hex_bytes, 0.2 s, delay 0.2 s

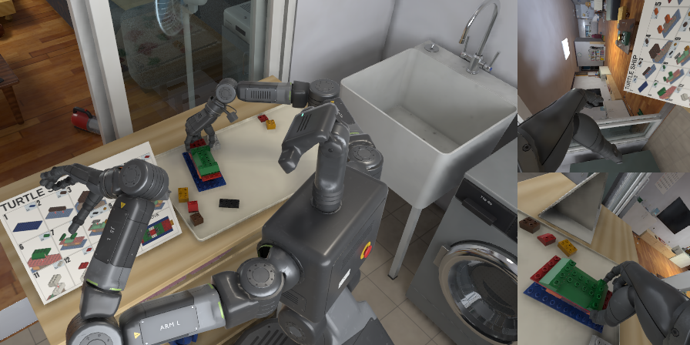R -154 1121 1204, 0 100 -1, -92 -1 -38, 39, tips 16 9 125, 15 82 125, 6 45 63, -10 43 56, -22 42 51. L -372 789 656, -71 63 -33, 52 15 -84, 96, tips 15 12 123, 21 -106 124, 4 -106 125, -13 -107 122, -28 -104 102. Base. Camera 1201, 3 72 70, 100 -4 0

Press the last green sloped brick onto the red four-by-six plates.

8037F782D800800800BF580F8CB7B881273D7B9800800800800800800800800800800800800800800800000800800800800800800800800800800800800800800800800800800
